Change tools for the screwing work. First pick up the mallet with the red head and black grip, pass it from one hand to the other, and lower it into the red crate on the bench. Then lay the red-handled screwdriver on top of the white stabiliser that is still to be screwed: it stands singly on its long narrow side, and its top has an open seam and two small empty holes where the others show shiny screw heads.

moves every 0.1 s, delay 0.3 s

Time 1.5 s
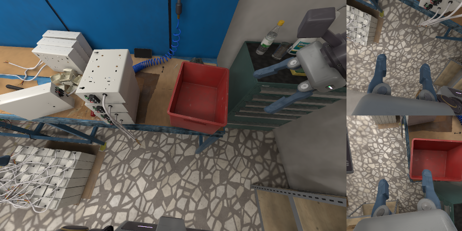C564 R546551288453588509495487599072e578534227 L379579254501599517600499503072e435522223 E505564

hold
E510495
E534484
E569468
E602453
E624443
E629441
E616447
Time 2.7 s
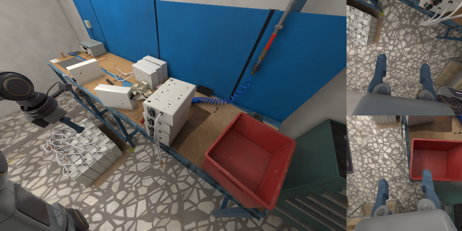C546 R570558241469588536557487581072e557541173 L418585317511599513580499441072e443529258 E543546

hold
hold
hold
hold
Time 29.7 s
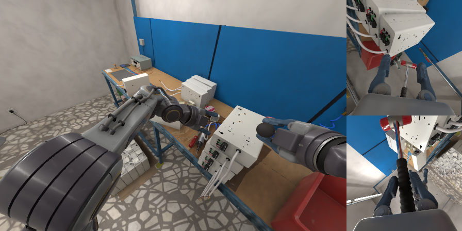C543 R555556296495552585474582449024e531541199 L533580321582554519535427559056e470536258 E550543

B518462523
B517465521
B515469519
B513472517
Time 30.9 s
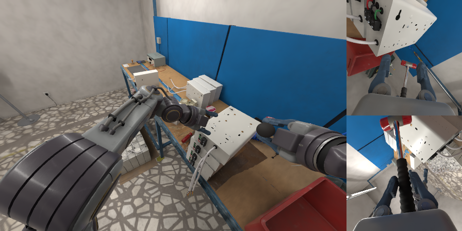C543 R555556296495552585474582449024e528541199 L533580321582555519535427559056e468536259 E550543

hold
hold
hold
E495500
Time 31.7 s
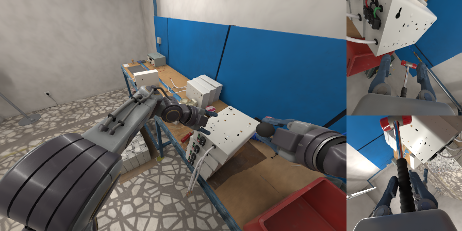C543 R553556297493552585475582448024e529541200 L531579322581555521534427560056e467536259 E549543

E358513
E345514
E344514
E355513
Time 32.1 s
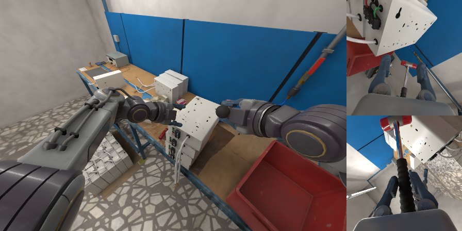C545 R520555314459552575498582443024e536540215 L490579328566555552507427568056e457535245 E525545

E378511
E410508
E446505
hold
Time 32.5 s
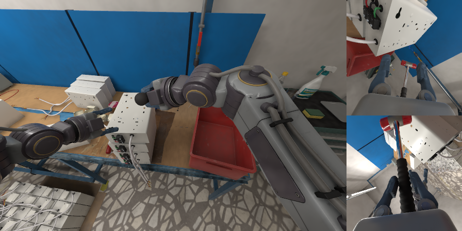C548 R465554312423552538532582452024e536539241 L433577306524555580466427560056e454534219 E490548

hold
hold
hold
hold
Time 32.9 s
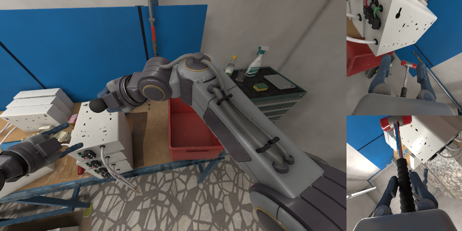C549 R450553305418552523540582459024e533539248 L419577293509555583456427552056e456533211 E479549

hold
R506505504502499498500
R514511510504497496500
R525521518506495492500
R534528525509492489500
R542535530510491486500
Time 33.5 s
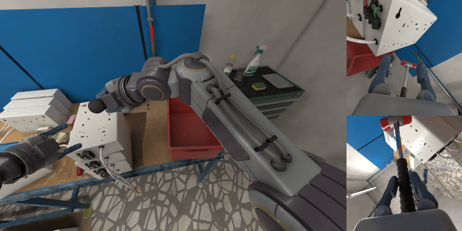C549 R451555306418553523542582460024e533539249 L419577293508555583456427552056e456533211 E479549

R547540534512490484500
R551543535512490483500
R552544535512489483500
R553544535512489483500
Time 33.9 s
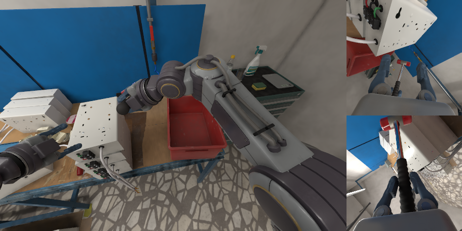C549 R463565314424561521555579473024e536540254 L419577293508555583456427552056e456533211 E479549

R553544534512489483500
R554544532512490483500
R554545531512490483500
R555545530512490484500
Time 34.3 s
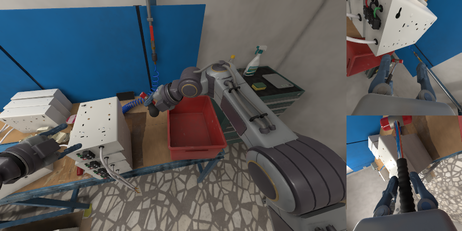C549 R480579326433571521571569490024e539545261 L419577293508555583456427552056e456533211 E479549

R555545529512490484500
R555545528512490484500
R555545528511491484500
R554547527511491484500
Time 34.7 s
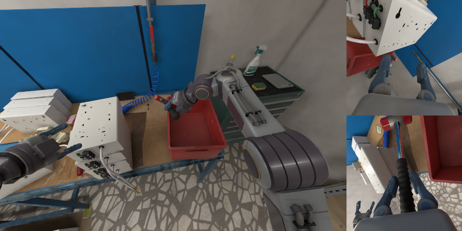C549 R497594335444580523583556507024e541549267 L419577293508555583456427552056e456533211 E479549

R552548527511491484500
R548552526512490485500
R543556525512490485500
R536562523512491485500
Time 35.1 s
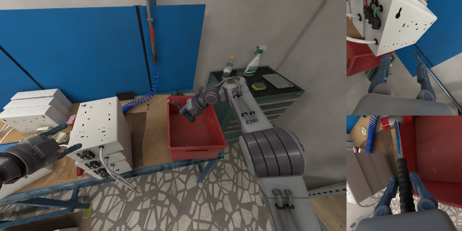C549 R514609344455585527589539522024e543556272 L419577293508555583456427552056e456533211 E479549

R529566520511491485500
R522569518511492485500
R517569516510492486500
R513565514509493488500
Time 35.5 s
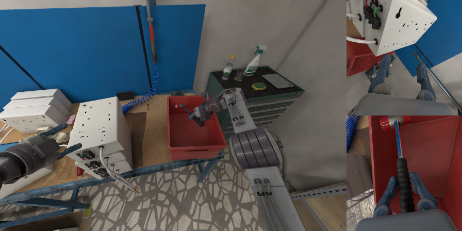C549 R527628351466588534591521536024e542565277 L419577293508555583456427552056e456533211 E479549

R510558511508494490500
R506548508506495494500
R503539505504497496500
R501532503
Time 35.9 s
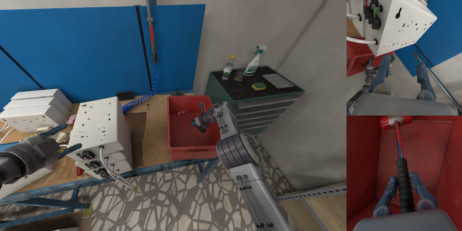C549 R532649356476589539589505545024e540578281 L419577293508555583456427552056e456533211 E479549

R500529501502500500500
R500526500
R500525499
R501523498
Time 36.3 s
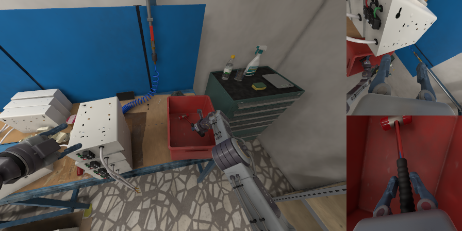C549 R533661357478589541588500547024e540587282 L419577293508555583456427552056e456533211 E479549

R501524497
R501523497
R501522498
R501515498
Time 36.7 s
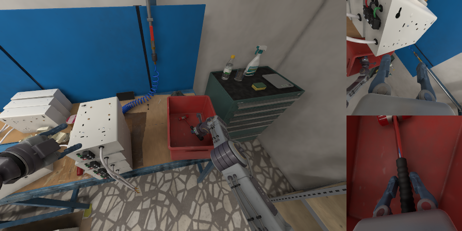C549 R533669356478588542588500547024e540592282 L419577293508555583456427552056e456533211 E479549

hold
hold
hold
hold
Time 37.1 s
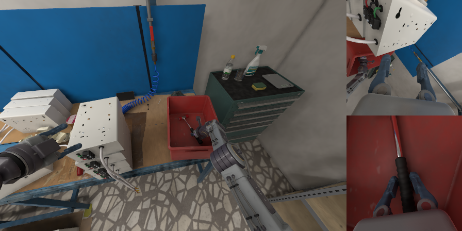C549 R534674356478588542588500547024e541596282 L419577293508555583456427552056e456533211 E479549

R500500500499500500526
hold
hold
hold
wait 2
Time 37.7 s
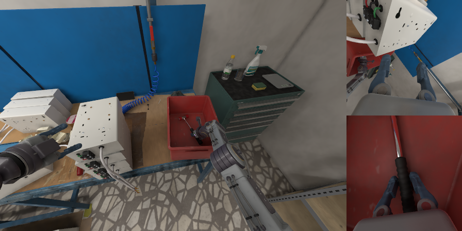C549 R533675356478588542588500547026e541596282 L419577293508555583456427552056e456533211 E479549

hold
hold
R501496499
R502489498
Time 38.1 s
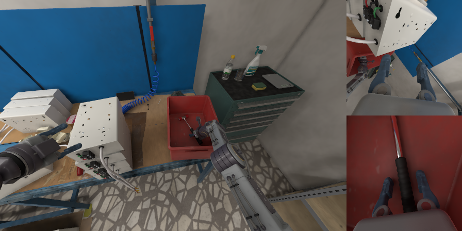C549 R534675356478588542588500547050e542596282 L419577293508555583456427552056e456533211 E479549

R502477497
R502464496
R499451498
R495441501
R491436505
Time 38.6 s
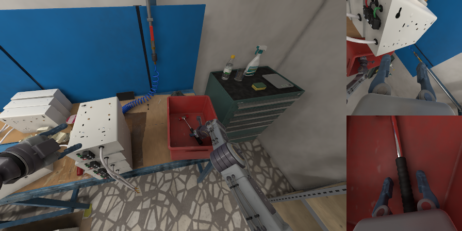C549 R534670355478588542588500547050e539591282 L419577293508555583456427552056e456533211 E479549

R488433508500500500500
R488434513503500501500
R487436519509501504500
R488443526515501507500
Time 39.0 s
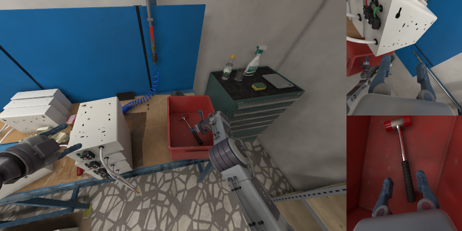C549 R533653355478588542588500547050e537579280 L419577293508554583456427552056e456533211 E479549

R489453532520501510500e504484497
R491464533521501510500
R493473529519501509500
R495482521514501507500
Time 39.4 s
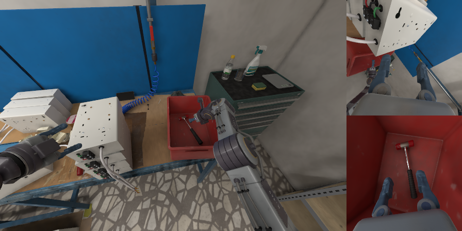C549 R529633361474582550589499546050e537572278 L419577293508554583456427552056e456533211 E479549

R497490512509500504500
hold
hold
hold
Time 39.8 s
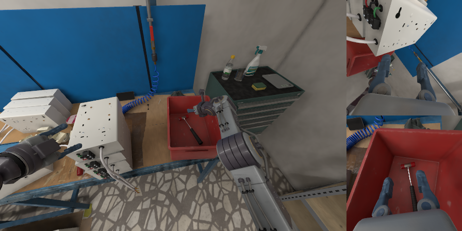C549 R526624370468569565589499545050e538571278 L419577293508554583456427552056e456533211 E479549

hold
B500503498
B499510492
B499521483
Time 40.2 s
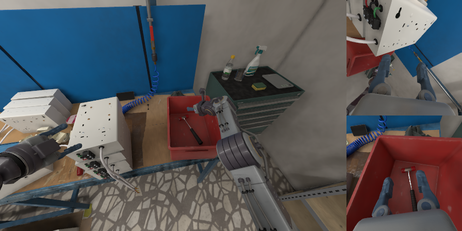C549 R526624371467567567589498545050e538571278 L419577293508555583456427552056e456533211 E479549

B499533473
B499544464
B499553457
B499560451
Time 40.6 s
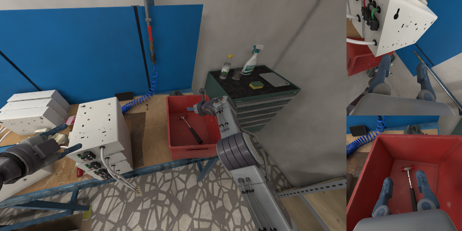C549 R526624371467567567589498545050e538571278 L419577293508555583456427552056e456533211 E479549

B499566446
B499570443
B500571442
B500570442
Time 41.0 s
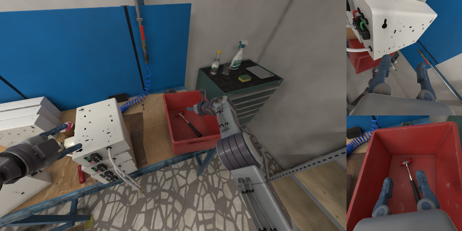C549 R526624371467567567589499546050e538571278 L419577293508555583456427552056e456533211 E479549

B500567444
B499563448
B499556454
B499548460
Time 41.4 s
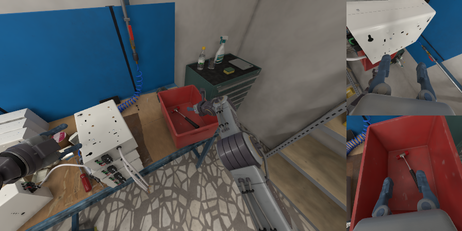C549 R526624371467567567589499545050e538571278 L419577293508555583456427552056e456533211 E479549

B499539468
B499528477
B499516487
hold
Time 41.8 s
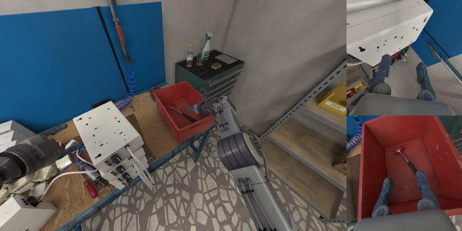C549 R526624371467567567589499545050e538571278 L419577293508555583456427552056e456533211 E479549

hold
hold
hold
hold
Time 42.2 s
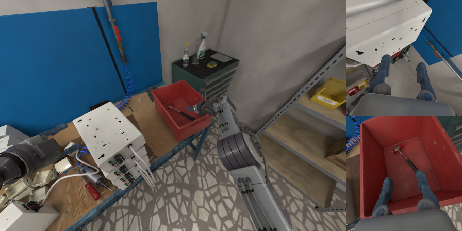C549 R526624371467567567589498545050e538571278 L419577293508555583456427552056e456533211 E479549

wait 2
E510500
E532501
E562503
E595504
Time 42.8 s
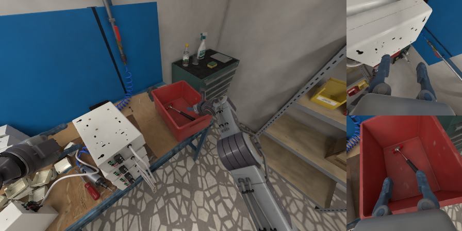C549 R527624371467567567589498545050e538571278 L419577294509555583456427552056e456533211 E480549

E624506
E647507
E661507
E667507
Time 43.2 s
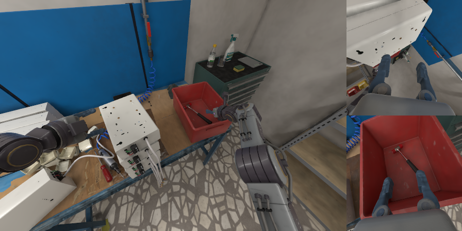C550 R571624354490567574599498515050e552571262 L444577315535555576475427564056e453533225 E498550

E663507
E650507
E629506
E600505
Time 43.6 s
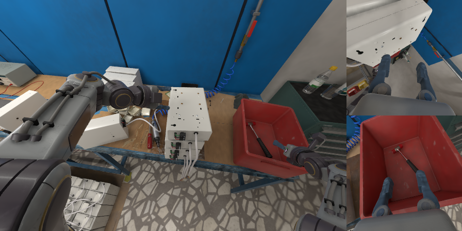C552 R633623281538567564586498450050e562570221 L510576329575555538520427565056e461532254 E536552

E566503
hold
hold
hold
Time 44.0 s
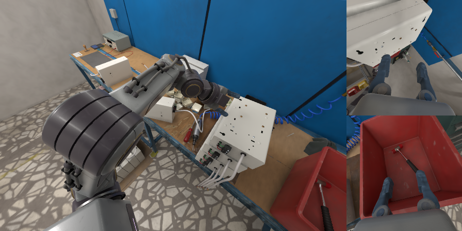C553 R642623213563567539554498416050e551569192 L554576313584555500547427549056e477532268 E564553

hold
hold
hold
L499501501501500500500
L496506506505501502500
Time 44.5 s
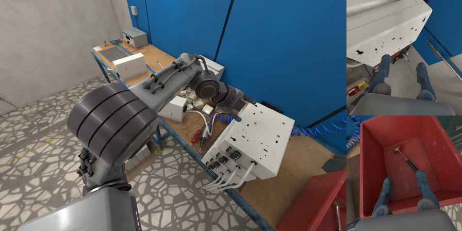C553 R641622206565567536550498413050e549569190 L559576309584555496550427547056e479532269 E567553

L490513512511502503500
L482524522521503506500
L475534531529504508500e508505494
L470544538536506511500e509506495
L467552540540507513480e508505498
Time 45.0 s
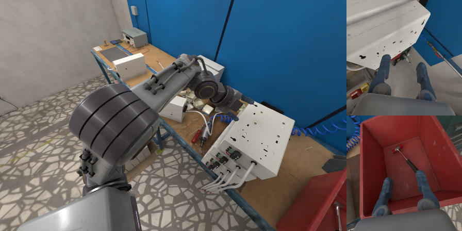C553 R641622206565567536550498413050e549569190 L556579312582557500553424539056e480532268 E567553

L467560536541507515500e508505501
L469567528540507516500e510506504
L473572518536507517500e513508507
L477575510533507518500e518513510
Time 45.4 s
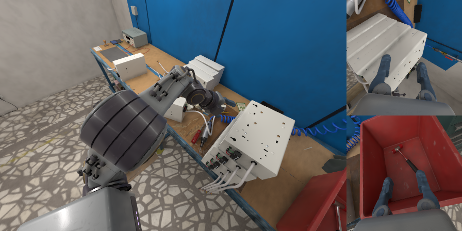C553 R641622206565567536550499413050e549569190 L547594324576563519563423503055e482534267 E567553

L481577503529506519500e523518512
L483578499527506519500e528524514
L485578496526505518500e533532514
L486577495525505517500e537541515
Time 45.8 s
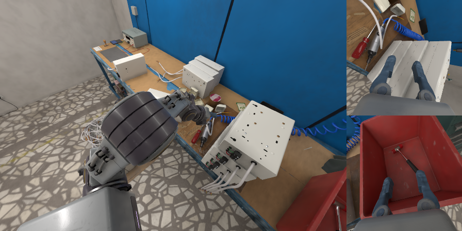C553 R641623206565567536550498413050e549569190 L539617329566565537575440471036e487538271 E567553

L487574494524505517500e538549516
L488568494522505515500e536554517
L490555494518505512500e528549516
L493541495513503509500e520541514
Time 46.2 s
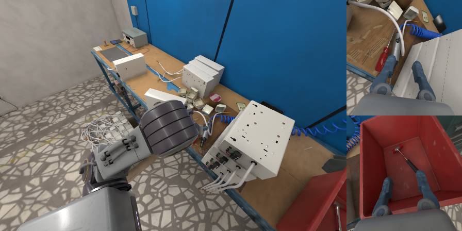C553 R641622206565567536550498413050e549569190 L535641329556565552582466454036e498549276 E567553

L496526496508502505500e512527509
L498514498
L499507499502500501500
hold
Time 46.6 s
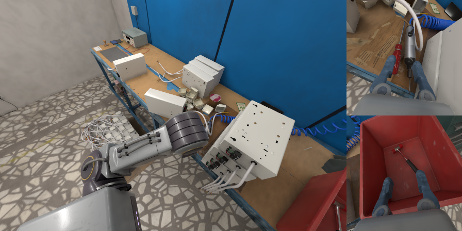C553 R641623206565567536550498413050e549569190 L532657327551562560583485446036e506563281 E567553

L500501500
hold
hold
L500506502
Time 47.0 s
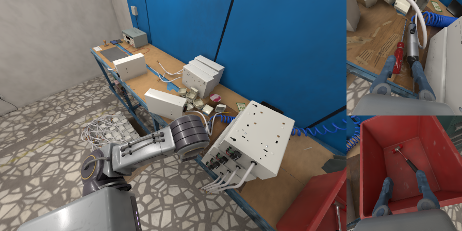C553 R641623206565567536550498413050e549569190 L532658327550561561583486446036e506565281 E567553

L500514505500501500500
L499523508500502501500
L500529509
L501529509
L503527508500501500500
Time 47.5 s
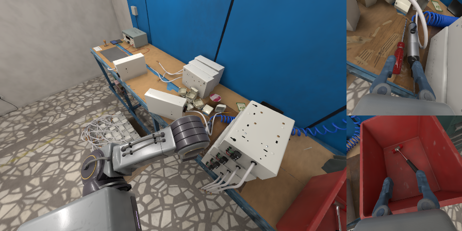C553 R641623206565567536550498413050e549569190 L532661328550561561583486446036e507568282 E567553

L504524507
L504520507
L499514507
L495507508
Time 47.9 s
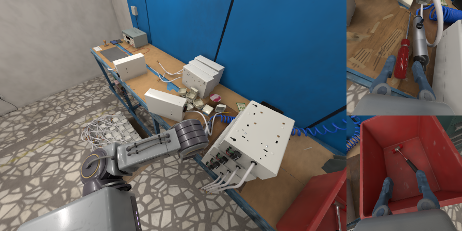C553 R641623206565567536550498413050e549569190 L532670331551562560582487444036e509577285 E567553

L497503509
L501501510
L504501512
L506501512
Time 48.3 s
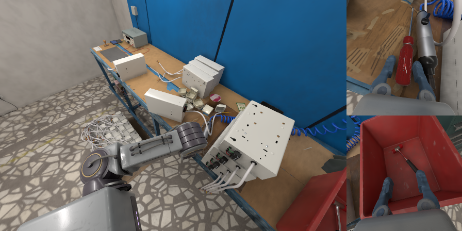C553 R641623206565567536550498413050e549569190 L533674333551561560582487444035e509580286 E567553

L507501510
L501499500500500500500
hold
hold
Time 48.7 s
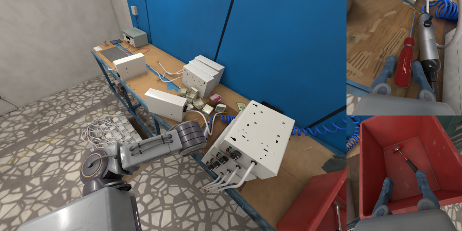C553 R641623206565567536550498413050e549569190 L533674335550562560582487444035e509580287 E567553

hold
L500500500
hold
L502500502
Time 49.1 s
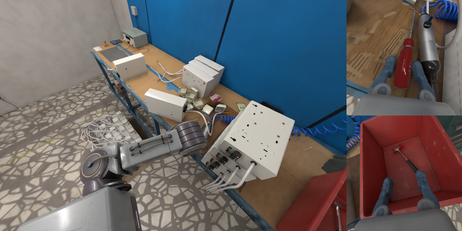C553 R641623206565567536550498413050e549569190 L533674335550562560582487444036e509580287 E567553

L502499504
L503499504
L502499504
hold
hold
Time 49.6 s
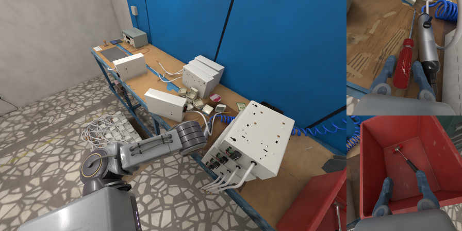C553 R641623206565567536550498413050e549569190 L533673335550562560582487444036e509580287 E567553

hold
L500500500500500500464
hold
hold
hold
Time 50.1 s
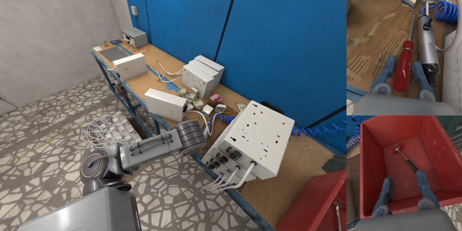C553 R641623206565567536550498413050e549569190 L534673336550562560582487444036e509579287 E567553

hold
hold
hold
hold
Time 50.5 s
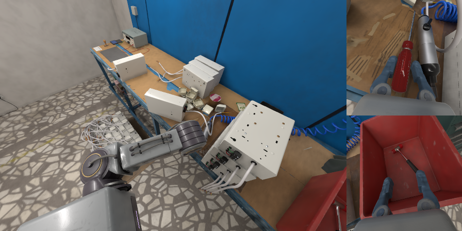C553 R641623206565567536550498413050e549569190 L534673336550562560582487444030e509579287 E567553

L495499493
L490496485
L482493472
L476488464
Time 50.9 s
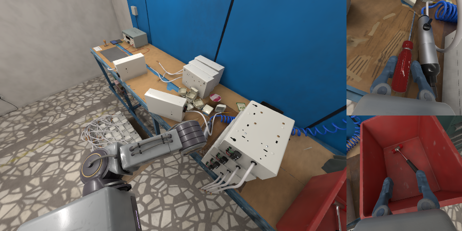C553 R641623206565567536550498413050e549569190 L533673336550562560582487444029e509579287 E567553

L471480460500497499500e500488490
L471470461500493499500e497481494
L477454473501487499500e492465494
L486441488501481499500
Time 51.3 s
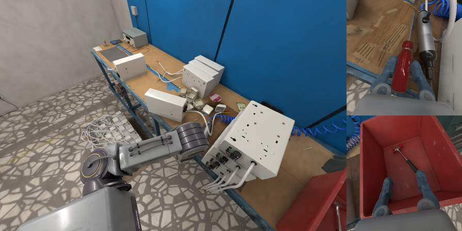C553 R641623206565567536550498413050e549569190 L526670326550562560583487445029e510576283 E567553

L493431501501476499500
L496428509501474500500
L497427513500472500500
L497428515500472500500
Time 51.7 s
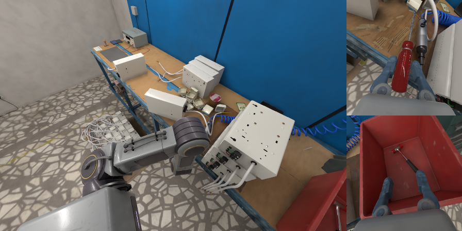C553 R641623206565567536550498413050e549569190 L520654320540562568591486460029e506563281 E567553

L496432519500471500500
L494437522500471500500
L491446527500470500500
L488455531500470500500
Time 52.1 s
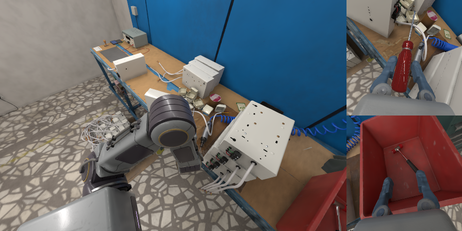C553 R641623206565567536550499413050e549569190 L519632324518561577598486488029e492543279 E567553

L485465536500470500500
L483474540500470500500
L480483544500470500500
L478491548501470500500
